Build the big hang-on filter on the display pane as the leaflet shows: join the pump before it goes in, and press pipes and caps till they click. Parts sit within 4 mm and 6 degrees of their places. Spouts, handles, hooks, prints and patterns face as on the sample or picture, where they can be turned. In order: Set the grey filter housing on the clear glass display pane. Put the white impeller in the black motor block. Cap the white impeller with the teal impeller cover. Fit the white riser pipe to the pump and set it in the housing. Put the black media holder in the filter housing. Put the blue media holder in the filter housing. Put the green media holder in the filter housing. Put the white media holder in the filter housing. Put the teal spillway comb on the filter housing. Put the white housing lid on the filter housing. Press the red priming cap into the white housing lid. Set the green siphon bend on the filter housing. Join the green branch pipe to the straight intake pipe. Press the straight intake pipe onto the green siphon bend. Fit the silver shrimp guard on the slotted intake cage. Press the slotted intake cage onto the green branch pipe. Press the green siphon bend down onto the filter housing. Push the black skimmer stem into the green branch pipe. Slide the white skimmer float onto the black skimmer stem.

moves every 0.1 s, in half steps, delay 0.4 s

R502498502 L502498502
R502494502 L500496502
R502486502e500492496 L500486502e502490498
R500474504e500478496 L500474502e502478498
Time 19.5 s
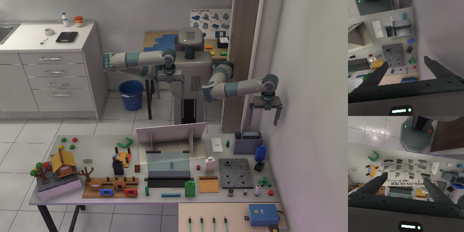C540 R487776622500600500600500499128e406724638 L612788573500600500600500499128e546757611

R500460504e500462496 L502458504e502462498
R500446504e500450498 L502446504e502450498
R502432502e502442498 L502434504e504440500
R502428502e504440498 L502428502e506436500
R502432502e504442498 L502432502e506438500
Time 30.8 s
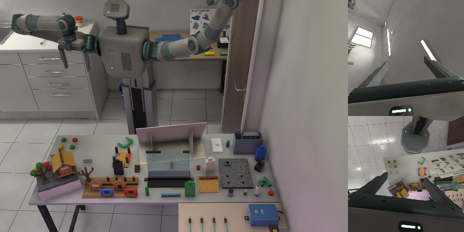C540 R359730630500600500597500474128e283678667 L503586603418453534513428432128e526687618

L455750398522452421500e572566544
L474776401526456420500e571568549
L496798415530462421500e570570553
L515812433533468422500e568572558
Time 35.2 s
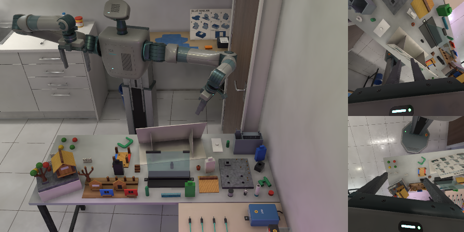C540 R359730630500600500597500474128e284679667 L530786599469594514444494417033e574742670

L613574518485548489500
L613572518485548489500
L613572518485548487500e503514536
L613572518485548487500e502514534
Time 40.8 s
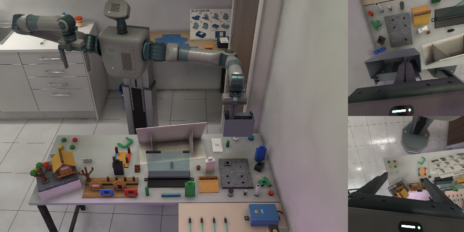C540 R359730630500600500597500474128e283679667 L574796594500600500400500501002e575745678

L372488432
L368494431
L366496432
L366496432e453460400
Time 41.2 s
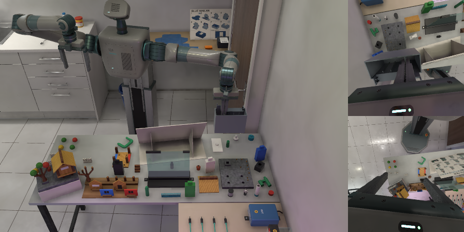C540 R359730630500600500597500474128e283679667 L559783586500600500400500501002e573739667

L366496432
L368494429
L368494429
L366494430
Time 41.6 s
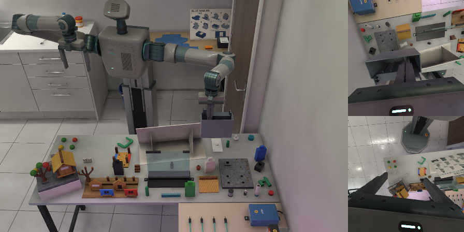C540 R359730630500600500597500474128e283679667 L538782574500600500400500501002e568734652

L366496432
L366496430e412468400
L368496431
L369496433
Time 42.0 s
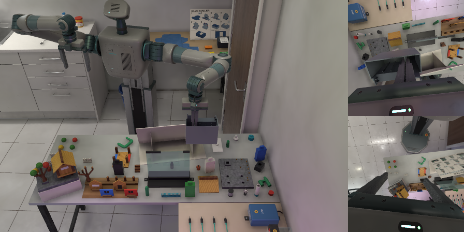C540 R359730630500600500597500474128e283679667 L514782561500600500400500501002e556726631

L375500436
L392506444
L413514455
L442520473
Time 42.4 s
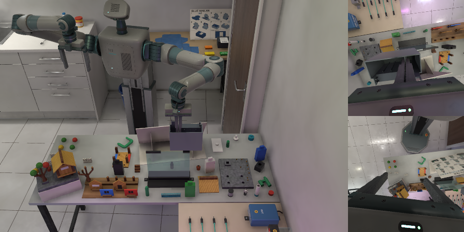C540 R359730630500600500597500474128e283679667 L496782551500600500400500501002e546723619

L468520485
L485516496
L496512501
hold
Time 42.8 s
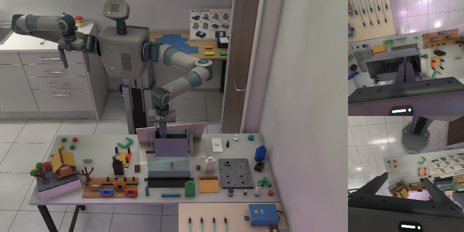C540 R359730630500600500597500474128e284678667 L478783541500600500400500501002e532721607

hold
hold
hold
hold
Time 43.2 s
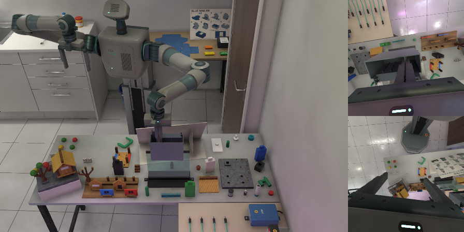C540 R359730630500600500597500474128e284678667 L474787538500600500400500501002e528722605

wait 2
L499506502
L499520502
L499544502
L499564504
L499576506
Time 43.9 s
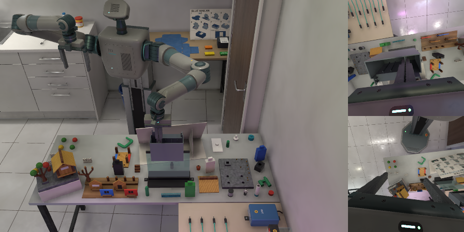C540 R359730630500600500597500474128e284678667 L474788538500600500400500501002e528722605

L499578506e497528495
L498572511
L498562511
L498548511
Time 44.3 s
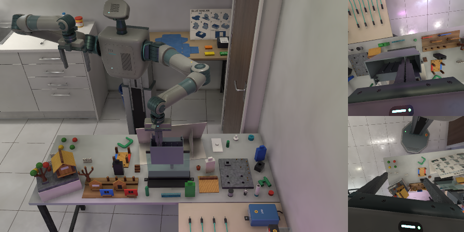C540 R359730630500600500597500474128e284678667 L474797538500600500400500501002e529727604

L499538506
L499528506
L499520506
hold
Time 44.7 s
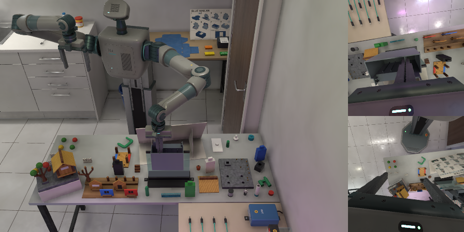C540 R359730630500600500597500474128e284679667 L474807539500600499400500501002e529730604

hold
hold
hold
L497500505
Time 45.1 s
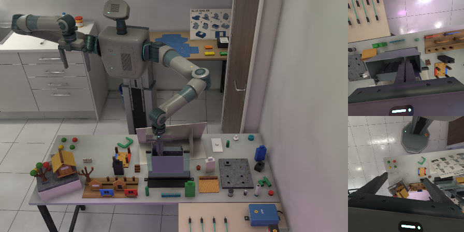C540 R359730630500600500597500474128e284679667 L474812539500600499400500501002e530732604

L497504505
L497510505
L499514504
L499514502
L499510502
L499504502
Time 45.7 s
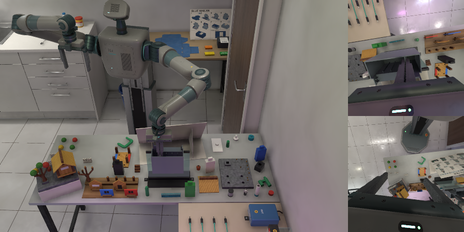C540 R359730630500600500597500474128e284679667 L474813539500600499400500501002e529733604

hold
hold
L499496504
L499496502500500500517
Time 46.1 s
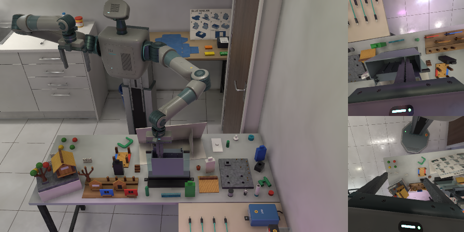C540 R359730630500600500597500474128e284679667 L474816539500600499400500501002e529734604

hold
hold
hold
L499494502
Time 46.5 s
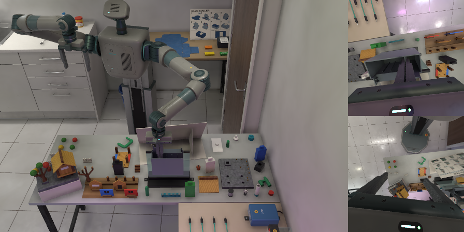C540 R359730630500600500597500474128e284679667 L474816539500600500400500501017e529734604

L499488502
L499480502
L499464504
L499446504
L499426504
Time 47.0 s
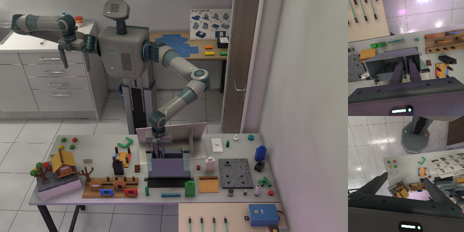C540 R359730630500600500597500474128e284679667 L474816539500600500400500501019e529734603

L499414502
L499408502
L499412502
L499424502e491466498
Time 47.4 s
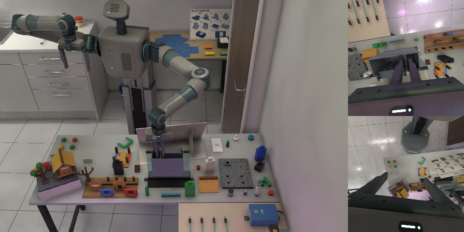C540 R359730630500600500597500474128e284679667 L474810539500600499400500501019e529732604

L499444502e491472498
L500464502
L499482504
hold
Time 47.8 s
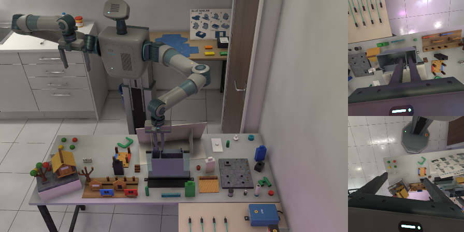C540 R359730630500600500597500474128e284679667 L474796539500600499400500501019e529727605

hold
hold
hold
hold
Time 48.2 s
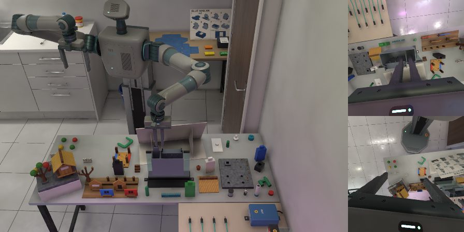C540 R359730630500600500597500474128e284678667 L474791539500600500400500501019e529723605

B503502500
B510510500
B520520500
B530530500
B538537500
B542541500
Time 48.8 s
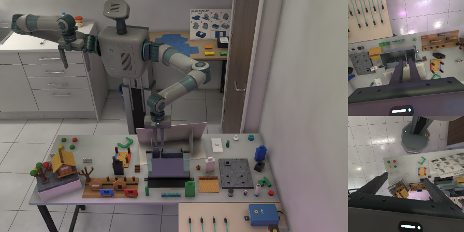C540 R359730630500600500597500474128e284678667 L474790539500600499400500501019e529723604

L504500499 B542541500
B539538501
B533532501
B525524500
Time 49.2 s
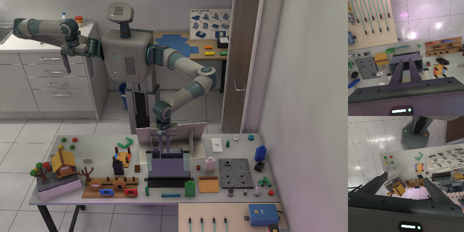C540 R368731613501600500597500474128e292679652 L483791522500600500400500501019e537723590

B515514499
hold
hold
hold
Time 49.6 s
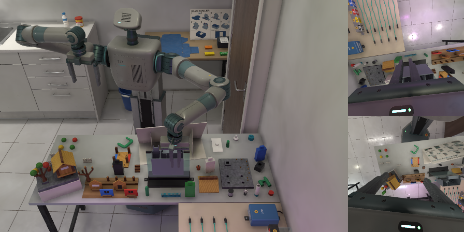C540 R380731593500600501597500474128e303678632 L495791502500600500400500501019e549723570

hold
hold
hold
hold
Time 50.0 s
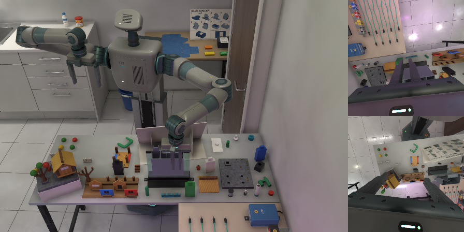C540 R380730591500600500597500474128e305678628 L495790500500600500400500501019e551723565

hold
hold
hold
hold
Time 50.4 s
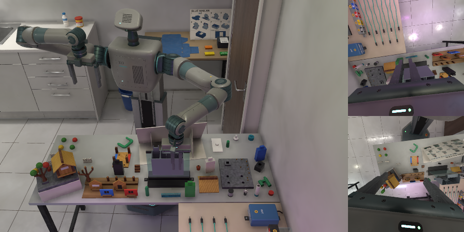C540 R381731590500600500597500474128e306678627 L496791499500600500400500501019e551723565

hold
L511506503500500500535
L525514508
L549530517500498500500
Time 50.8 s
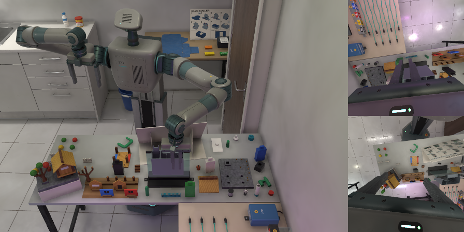C540 R381730591500600500597500474128e306678627 L496791500500600500400500501019e551723565

L571546522500496500500
L593560527500494500500
L608570529500494500500
L615576532500494500500
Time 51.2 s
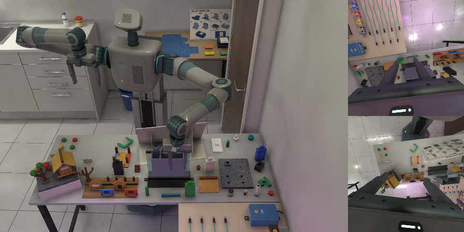C540 R381730590500600500597500474128e306678627 L498792500500600500400500501054e552724566

L619578533
L619578533500494500500
L618578535
L619578533500494498500e543524551
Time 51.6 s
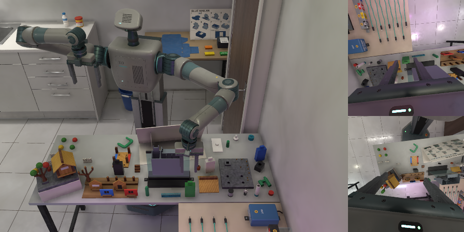C540 R381730591500600500597500474128e306678627 L513802504500600500400500498054e561728572

L619578533500494498500
L619576533
L619578533500494500500
L620578535500494500500
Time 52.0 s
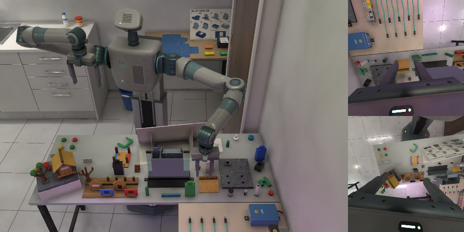C540 R381730591500600500597500474128e306678627 L532815508500600500400500495054e571735582

L619578533500494500500
L619578533500494498500
L619578533500494498500
L619576533500494498500
